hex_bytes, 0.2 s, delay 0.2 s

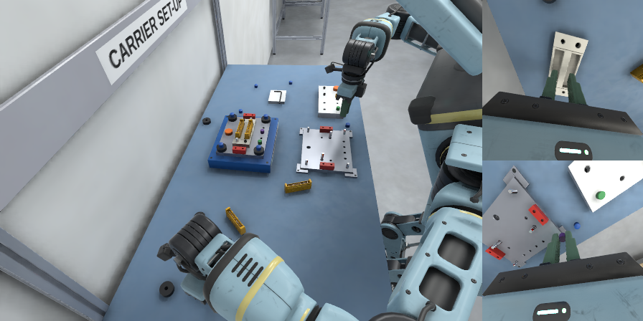R 310 584 780, 0 100 1, 58 -1 81, 12. L -110 622 222, 0 100 0, 47 0 88, 21. Base. Camera 670, -6 71 70, 100 9 0

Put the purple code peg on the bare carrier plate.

73567E8C0800800800FFF800800800800800800CF8800800800
